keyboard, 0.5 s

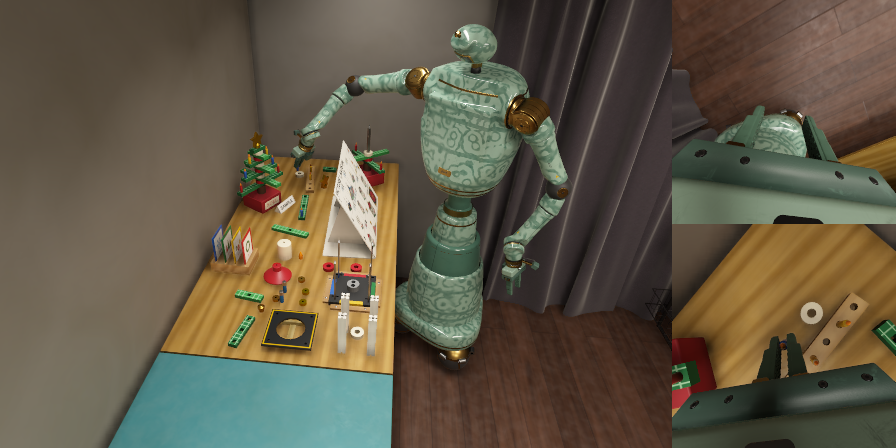R -182 1076 2079, -33 90 28, 65 1 76, 10. L 752 1376 1541, 17 98 -11, -72 4 -70, 54. Base. Camera 1954, 0 56 83, 100 0 0

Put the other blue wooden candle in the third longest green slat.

R> a15 r1 s23 q20 x10
